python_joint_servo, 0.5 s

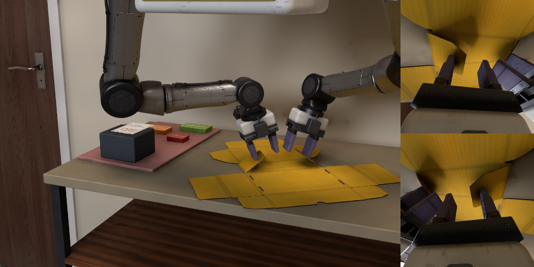R joints 46 10 -83 68 68 -70 11, 440 29 53, -22 22 -95, 67 -67 -31, 50. L joints 5 22 -43 104 20 -74 89, 372 98 52, 22 -22 -95, 67 -68 31, 50. Torso joints 566. Base. Camera -752 -427 451, 81 53 -27, 55 -84 0
right.servo_j([0.802, 0.173, -1.442, 1.194, 1.183, -1.214, 0.191])
right.gripper.move(0.050)
left.servo_j([0.092, 0.392, -0.746, 1.818, 0.350, -1.295, 1.560])
left.gripper.move(0.050)
torso.move(0.566)
base.move(0.000, 0.000, 0.000)

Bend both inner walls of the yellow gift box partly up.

right.servo_j([0.893, 0.359, -1.446, 1.439, 1.115, -1.322, 0.286])
left.servo_j([0.011, 0.492, -0.758, 2.126, 0.350, -1.603, 1.674])
